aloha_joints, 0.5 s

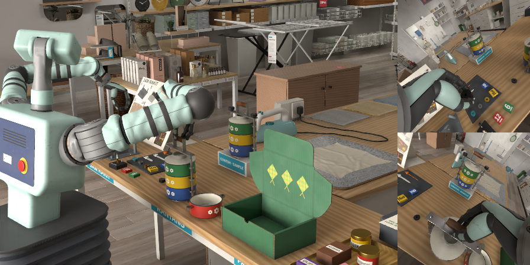R joints 105 65 -83 113 -124 80 -107, 516 -107 226, -13 32 -94, 95 -22 -20, 13, tips 13 25 105, 18 50 106, 4 51 105. L joints 96 85 -78 96 127 -61 31, 562 276 270, -9 -24 -97, -94 34 0, 18, tips 13 -24 104, 18 -54 105, 4 -55 105. Torso joints 220. Base. Camera -775 -1477 812, 68 67 -29, 69 -72 -4
[1.669, 1.492, -1.358, 1.667, 2.218, -1.062, 0.532, 0.22, 0.013, -0.024, 0.104, 0.018, -0.054, 0.105, 0.004, -0.055, 0.105, 1.828, 1.130, -1.450, 1.967, -2.156, 1.391, -1.872, 0.16, 0.013, 0.025, 0.105, 0.018, 0.050, 0.106, 0.004, 0.051, 0.105, 0.220, 0.000, 0.000, 0.000]

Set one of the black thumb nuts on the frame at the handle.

[1.669, 1.492, -1.358, 1.667, 2.218, -1.062, 0.532, 0.04, 0.014, -0.037, 0.100, 0.018, -0.045, 0.103, 0.004, -0.050, 0.103, 1.814, 1.127, -1.455, 1.975, -2.172, 1.380, -1.855, 0.00, 0.015, 0.039, 0.101, 0.017, 0.040, 0.102, 0.004, 0.047, 0.103, 0.220, 0.000, 0.000, 0.001]
